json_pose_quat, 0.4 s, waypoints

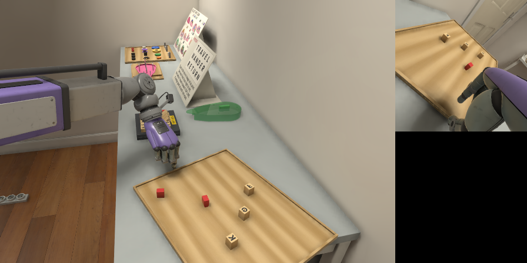R 625 111 873, 0 0 -100, 7 -100 0, 10, tips 15 27 122, 15 68 123, 6 36 87, -8 31 78, -18 32 70. Base. Camera 329 -473 1385, 47 70 -53, 83 -55 1
{"arm": {"position": [0.625, 0.111, 0.873], "rotation": [0.001, 0.999, 0.036, 0.000], "gripper": 0.010, "thumb": [0.015, 0.027, 0.122], "index": [0.015, 0.068, 0.123], "middle": [0.006, 0.036, 0.087], "ring": [-0.008, 0.031, 0.078], "little": [-0.018, 0.032, 0.070]}, "base": [0.000, 0.000, 0.000]}

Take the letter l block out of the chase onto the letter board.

{"arm": {"position": [0.624, 0.111, 0.846], "gripper": 0.002, "thumb": [0.014, 0.034, 0.122], "index": [0.015, 0.063, 0.123], "middle": [0.006, 0.036, 0.086], "little": [-0.017, 0.032, 0.071]}}
